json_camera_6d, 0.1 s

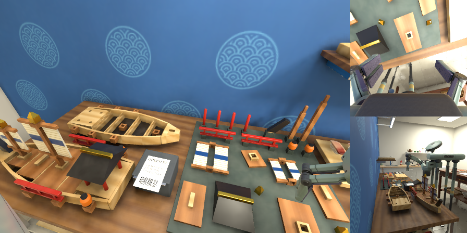R 301 172 302, 0 82 58, 82 33 -46, 120. Base. Head 35 35. Camera 505, 0 -82 -58
{"arm": {"position": [0.301, 0.172, 0.302], "rotation": [0.568, -0.474, 0.673, 0.823, 0.327, -0.464], "gripper": 0.120}, "base": [0.000, 0.000, 0.000], "head": [0.604, 0.613]}

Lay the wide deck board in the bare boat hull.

{"arm": {"position": [0.301, 0.172, 0.301], "rotation": [0.568, -0.475, 0.673, 0.823, 0.327, -0.464], "gripper": 0.120}, "base": [0.004, 0.009, -0.001], "head": [0.604, 0.613]}
